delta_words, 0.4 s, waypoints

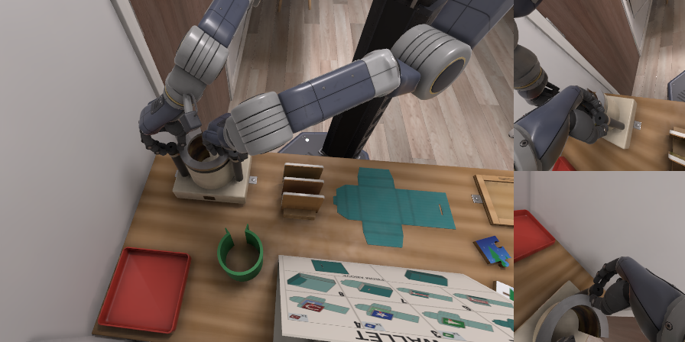R -203 472 339, 1 100 1, -99 1 -13, 22, tips 16 28 124, 24 65 125, 6 66 124, -10 41 66, -21 39 59. L -55 472 324, 0 100 0, 61 0 -79, 22, tips 14 -29 124, 21 -66 125, 4 -66 125, -13 -66 122, -27 -68 110. Base. Camera 640, -2 86 50, 100 2 0

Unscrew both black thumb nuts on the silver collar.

R left 1 up 1 away 1 ccw 42 close 18t502530488i498488496m500486494r500500495l501501496 L left 1 away 2 ccw 42 close 18t503478492i499513496m501507498r500503500l500504500 B500500499
